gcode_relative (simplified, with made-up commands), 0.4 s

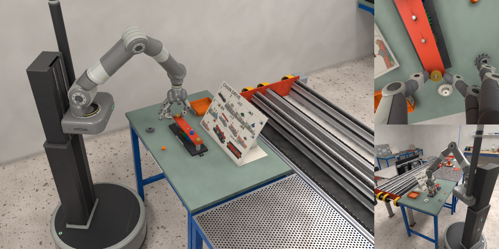R 495 258 99, 0 0 -100, -98 -18 0, 32, tips 0 -30 176, 30 100 174, 0 26 178, -30 100 174. Base. Camera 704 -1501 1352, -7 80 -60, 100 9 0

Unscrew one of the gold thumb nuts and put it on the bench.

G91 G1 X0.1 Y0.7 Z0.4 A0.0 B0.1 C-45.4 S34.8
M100 (thumb) 0.0 -1.3 0.1
M100 (index) 0.0 14.8 -10.7
M100 (middle) 0.0 1.0 0.0
M100 (ring) 0.0 14.7 -11.4
